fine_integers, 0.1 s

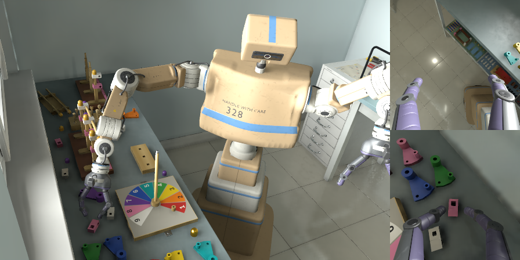R 610 -449 58, 56 4 -83, 8 -100 0, 35, tips 0 -26 146, 0 26 146. L 499 376 362, 37 0 -93, 0 -100 0, 126, tips 0 75 146, 0 -74 147. Base. Camera 1356 24 1051, -80 -16 -58, -25 96 9
61028,-44919,5800,-29808,-1172,-9136,3519,0,-2613,14568,0,2566,14625,49933,37644,36240,-30838,-6,-5965,12610,0,7455,14602,0,-7403,14656,0,0,0

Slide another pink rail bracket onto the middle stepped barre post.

61150,-44814,5834,-29797,-1154,-9147,3501,0,-2571,14567,0,2524,14620,49960,37647,36221,-30834,-6,-5968,12610,0,7455,14602,0,-7403,14656,4,7,2
